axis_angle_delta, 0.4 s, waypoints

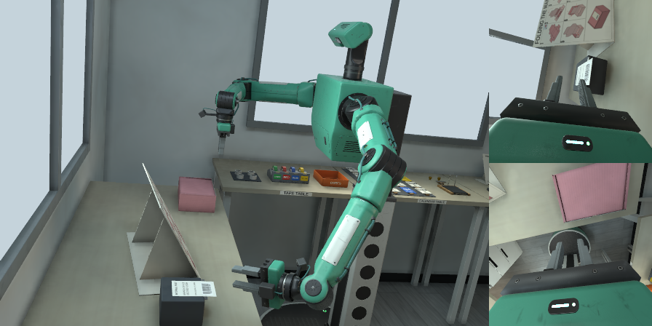R 518 -103 267, 0 -1 -100, 0 -100 1, 28. L 515 702 139, 85 -52 -14, -17 -1 -99, 33. Base. Camera 693 1786 737, -14 -96 -26, -99 11 12

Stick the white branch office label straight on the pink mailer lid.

right position: 0.0 0.0 0.0
left position: 1.4 -0.9 -5.0; rotation: 0.24 -0.14 0.96 0.2
base: 0.0 0.0 0.0
